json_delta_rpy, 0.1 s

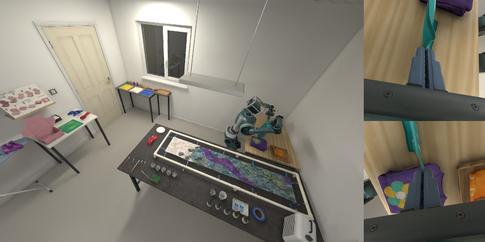R 408 64 1061, 0 8 -100, 100 -1 0, 2. L 411 312 1041, -1 -77 -64, -100 1 1, 2. Base. Camera -397 -1627 2221, -24 71 -66, 93 37 6

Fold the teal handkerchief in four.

{"right": {"position": {"x": 11.8, "y": 0.1, "z": -3.2}, "grip": 0.01}, "left": {"position": {"x": 12.9, "y": -0.6, "z": -3.6}, "grip": 0.03}}
